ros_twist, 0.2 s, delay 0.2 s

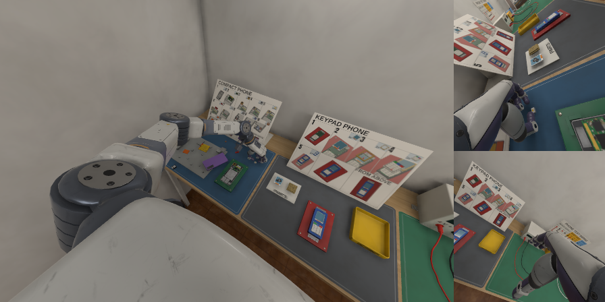R 405 -425 1266, 0 0 -100, 100 0 0, 96, tips 15 -12 123, 21 106 124, 4 106 125, -13 107 122, -28 104 102. L 595 230 864, -1 1 -100, -31 95 1, 8, tips 17 -31 107, 18 -64 108, 6 -43 74, -10 -40 66, -21 -39 60. Head 39 50. Camera 110 48 1540, 50 40 -77, 62 -78 0

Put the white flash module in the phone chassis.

right_twist: {linear: {x: 0.000, y: 0.000, z: 0.000}, angular: {x: 0.00, y: 0.00, z: 0.00}}
right_gripper: {position: 0.096}
right_thumb: {thumb_x: 0.000, thumb_y: 0.000, thumb_z: 0.000}
right_index: {index_x: 0.000, index_y: 0.000, index_z: 0.000}
right_middle: {middle_x: 0.000, middle_y: 0.000, middle_z: 0.000}
right_ring: {ring_x: 0.000, ring_y: 0.000, ring_z: 0.000}
right_little: {little_x: 0.000, little_y: 0.000, little_z: 0.000}
left_twist: {linear: {x: -0.002, y: 0.002, z: -0.026}, angular: {x: 0.01, y: 0.00, z: -0.18}}
left_gripper: {position: 0.008}
left_thumb: {thumb_x: 0.000, thumb_y: 0.000, thumb_z: 0.000}
left_index: {index_x: 0.000, index_y: 0.000, index_z: 0.000}
left_middle: {middle_x: 0.000, middle_y: 0.000, middle_z: 0.000}
left_ring: {ring_x: 0.000, ring_y: 0.000, ring_z: 0.000}
left_little: {little_x: 0.000, little_y: 0.000, little_z: 0.000}
head: {pan: 0.00, tilt: 0.00}
